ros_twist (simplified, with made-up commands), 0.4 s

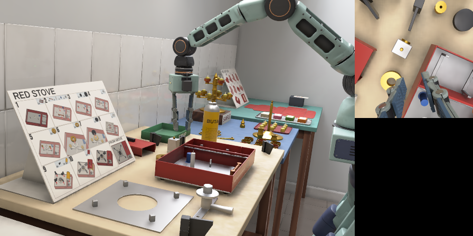R 605 64 945, -5 -1 -100, -77 -63 4, 32. Base. Camera 110 1331 1236, 37 -91 -19, -92 -39 8

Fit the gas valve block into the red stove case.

twist: {linear: {x: 0.067, y: -0.072, z: -0.012}, angular: {x: -0.01, y: -0.07, z: -1.14}}
gripper: {position: 0.032}
cmd_vel: {linear: {x: 0.000, y: 0.000}, angular: {z: 0.000}}
